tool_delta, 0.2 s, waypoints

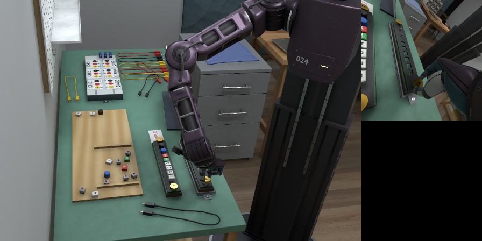R 144 842 978, 0 100 0, 58 0 82, 11, tips 13 23 104, 13 54 105, 5 38 53, -9 35 47, -18 35 43. Base. Camera 896, 4 54 84, 100 -7 0

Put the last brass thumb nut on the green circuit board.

R500500501500500500489t502515496i502485495r500500500l501499500 B500500500
